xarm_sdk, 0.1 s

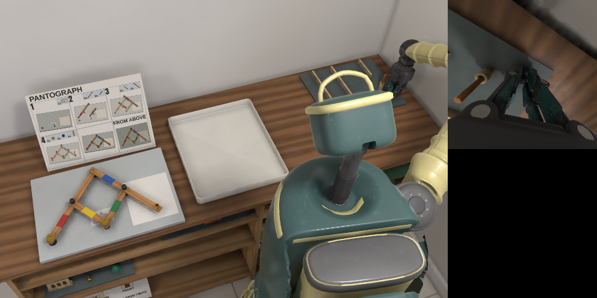R 823 -581 39, 1 0 -100, -92 -40 -1, 14. Base. Camera -548 384 1497, 62 -10 -78, -15 -99 1
arm.set_servo_cartesian([822.6, -581.4, 38.9, -179.7, -0.3, -66.6])
arm.set_gripper_position(103)
base.move(0.0, 0.0, 0.0)

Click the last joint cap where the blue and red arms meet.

arm.set_servo_cartesian([819.7, -573.9, 70.1, -179.8, -0.1, -67.1])
arm.set_gripper_position(67)
